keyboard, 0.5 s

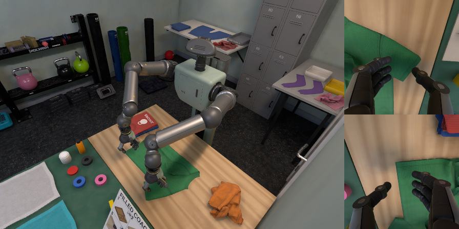R -234 954 757, 0 100 0, 75 0 66, 46, tips 0 -33 145, 23 31 147, 0 31 146, -23 31 147. L -63 953 515, -1 100 0, -75 0 -66, 45, tips 0 32 145, 23 -30 147, 0 -30 147, -23 -30 146. Base. Camera 1824, 2 66 75, 100 -3 0

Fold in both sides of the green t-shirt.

R> a1 f1 s1 x1 L> a1 f1 s1 B 1 0 0.0
